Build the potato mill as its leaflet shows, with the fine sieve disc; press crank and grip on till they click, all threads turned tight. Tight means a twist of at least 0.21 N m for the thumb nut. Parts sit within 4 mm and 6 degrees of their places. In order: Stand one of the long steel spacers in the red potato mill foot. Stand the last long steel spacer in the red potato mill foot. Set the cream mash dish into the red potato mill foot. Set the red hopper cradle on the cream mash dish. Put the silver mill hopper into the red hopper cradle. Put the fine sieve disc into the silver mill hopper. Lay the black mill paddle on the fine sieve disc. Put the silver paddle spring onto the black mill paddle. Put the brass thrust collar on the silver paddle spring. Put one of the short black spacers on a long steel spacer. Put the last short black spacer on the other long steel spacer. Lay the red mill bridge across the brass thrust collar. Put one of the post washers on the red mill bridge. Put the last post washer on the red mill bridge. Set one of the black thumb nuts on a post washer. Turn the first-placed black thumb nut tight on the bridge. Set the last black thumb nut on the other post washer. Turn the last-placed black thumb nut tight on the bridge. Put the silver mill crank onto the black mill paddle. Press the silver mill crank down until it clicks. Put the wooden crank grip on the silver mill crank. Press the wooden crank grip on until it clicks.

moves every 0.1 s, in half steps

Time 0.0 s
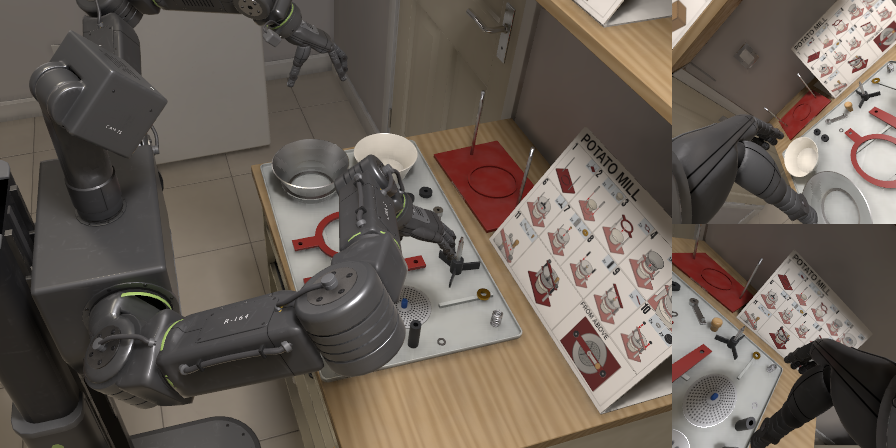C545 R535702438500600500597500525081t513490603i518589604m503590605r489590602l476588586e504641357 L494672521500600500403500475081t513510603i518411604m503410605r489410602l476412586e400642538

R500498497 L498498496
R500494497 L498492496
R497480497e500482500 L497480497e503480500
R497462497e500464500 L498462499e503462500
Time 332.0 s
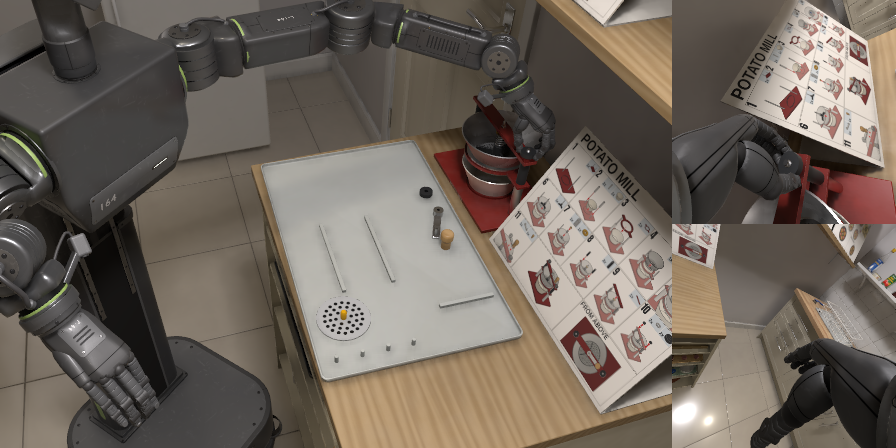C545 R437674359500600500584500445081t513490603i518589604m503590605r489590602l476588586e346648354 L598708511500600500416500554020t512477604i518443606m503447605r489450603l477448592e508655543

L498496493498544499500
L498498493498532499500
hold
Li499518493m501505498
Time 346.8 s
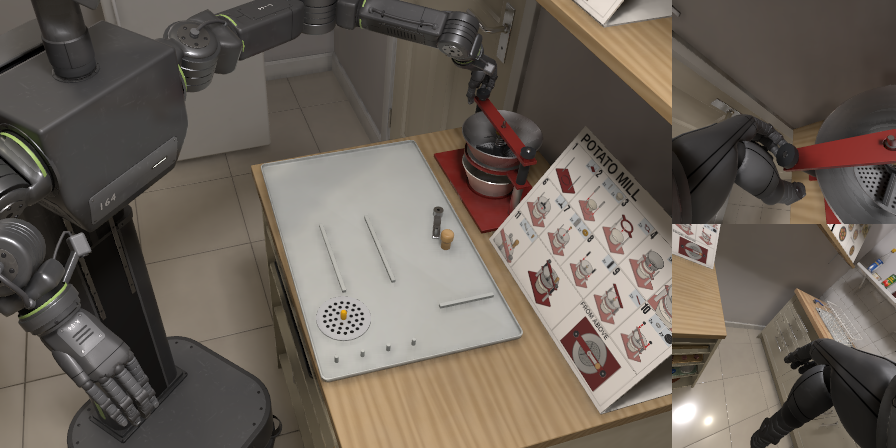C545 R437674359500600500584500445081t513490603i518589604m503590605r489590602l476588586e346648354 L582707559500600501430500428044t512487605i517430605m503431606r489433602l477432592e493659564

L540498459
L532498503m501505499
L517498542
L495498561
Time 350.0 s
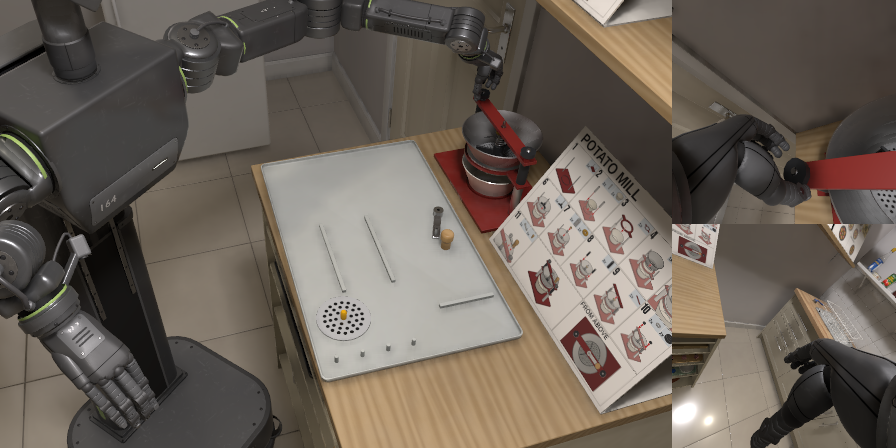C545 R437674358500600500583500445081t513490603i518589604m503590605r489590602l476588586e345648354 L584707565500600500430500429045t515491605i518433605m503434605r489433602l477432592e493659564

L465500461t496496499
L495500451t499499500
L524498451
L540498445
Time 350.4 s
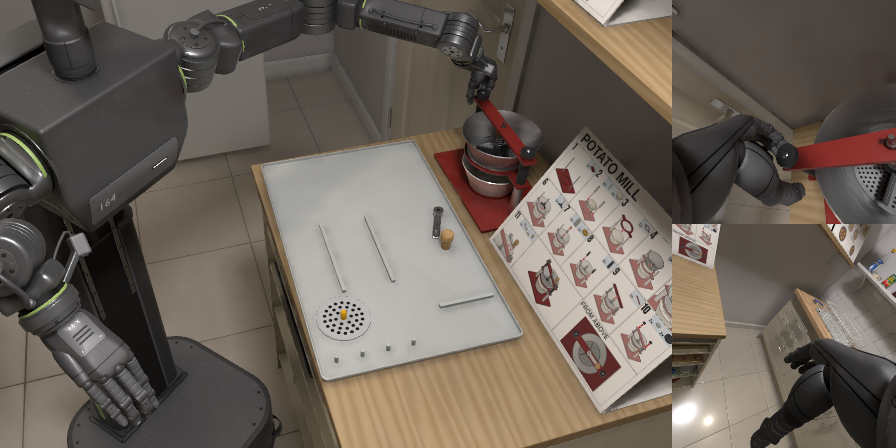C545 R437674359500600500584500445081t513490603i518589604m503590605r489590602l476588586e346648354 L582707559500600501430500428044t512488605i517430605m503431606r489433602l477432592e493659564

L540498459i500505500
L532498503i500502500
L517496542i500501500
L495496561i500499500
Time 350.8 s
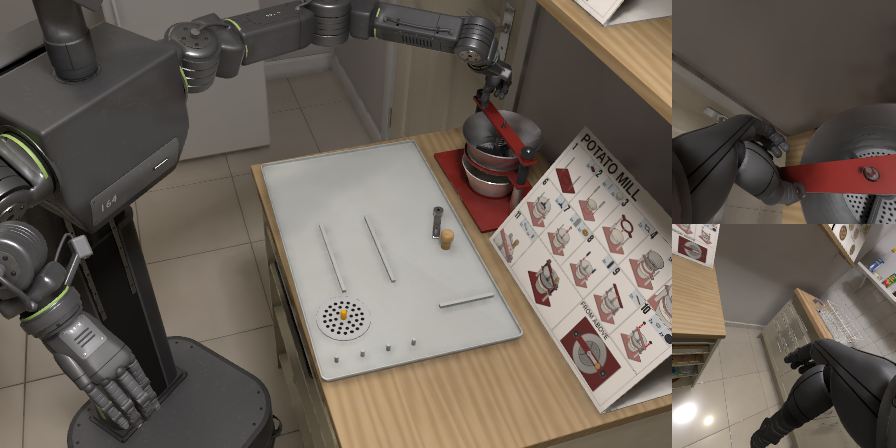C545 R437674358500600500583500445081t513490603i518589604m503590605r489590602l476588586e346648354 L588707557499600500430500429041t512488605i518434605m503433605r489433602l477432592e497661559

L476498556
L465500542
L467498528
L478498519
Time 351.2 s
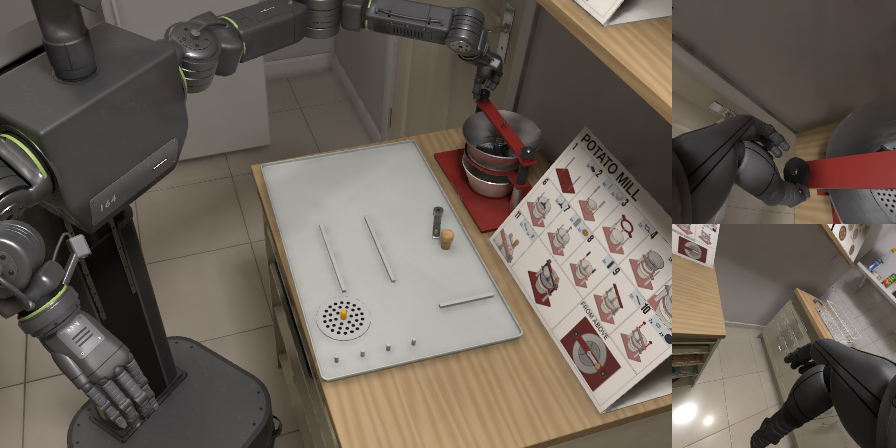C545 R437674358500600500583500445081t513490603i518589604m503590605r489590602l476588586e345648354 L584707565500600500430500429045t514491605i518433605m503434605r489433602l477432592e493659564

L490498508t497496499
L496500501t500499500
hold
hold
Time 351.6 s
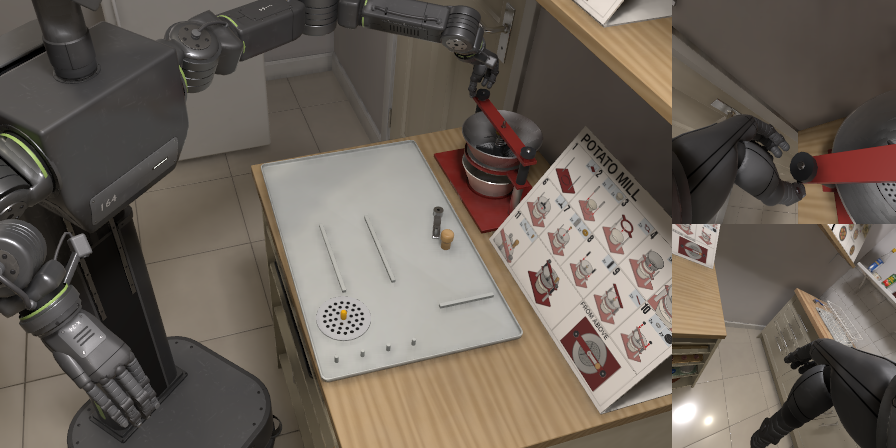C545 R437674358500600500584500445081t513490603i518589604m503590605r489590602l476588586e346648354 L583707566500600500430500429042t512488605i518433605m503434605r489433602l477432592e492658565

hold
L481498478
L471498457
L488498447
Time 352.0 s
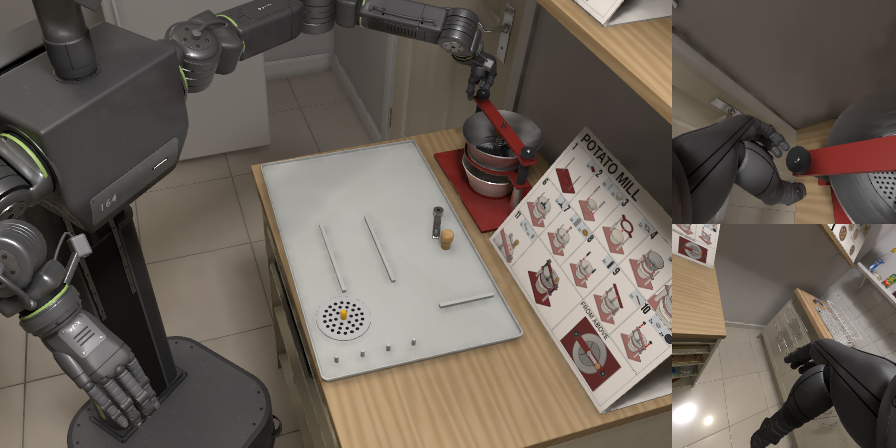C545 R437674358500600500584500445081t513490603i518589604m503590605r489590602l476588586e346648354 L581707563500600500430500429042t513488605i518433605m503434605r489433602l477432592e490658566

L518498449
L537498448i500503500e543510458
L541498451e540512455
L534498489e528506468
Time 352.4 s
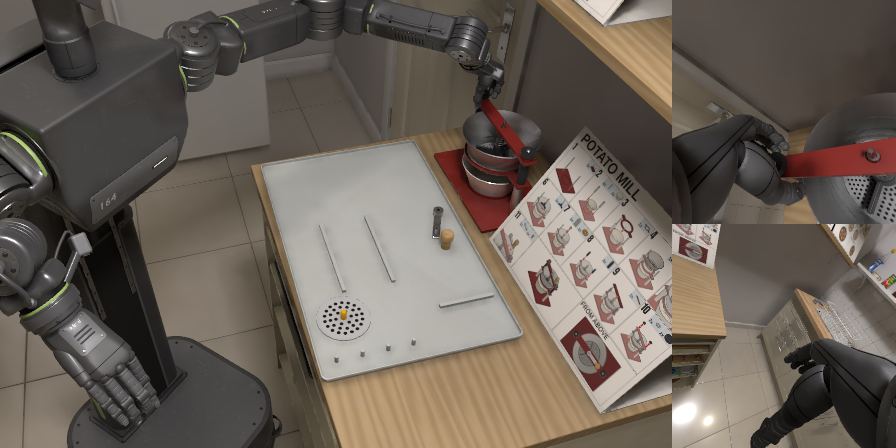C545 R438674359500600500584500445081t513490603i518589604m503590605r489590602l476588586e346648354 L585708555499600500430500428043t513488605i517433605m503431606r488429602l477432592e496660561

L524498534
L502496559r501504500
L483496560r500501500
L468498547
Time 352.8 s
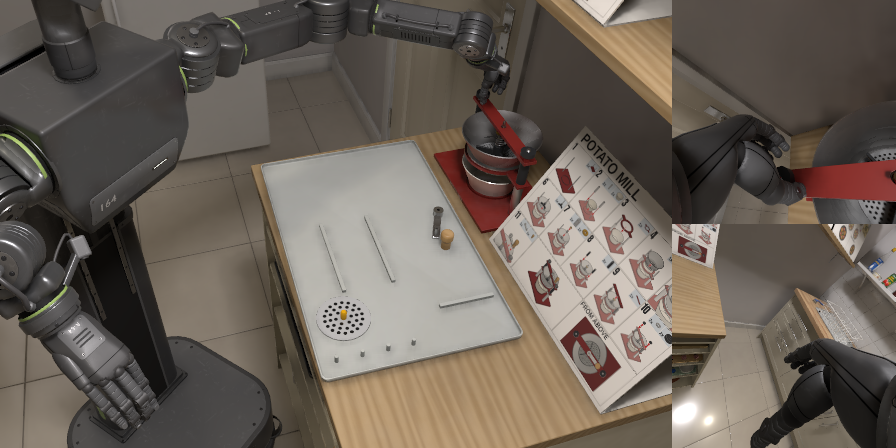C545 R437674358500600500583500445081t513490603i518589604m503590605r489590602l476588586e345648354 L587707561499600500430500429042t513488605i517434605m503434605r490434602l477432592e496660561

L463498529r500499500
L457498498t496497499
L459498468t496496499
L484498452t499498500
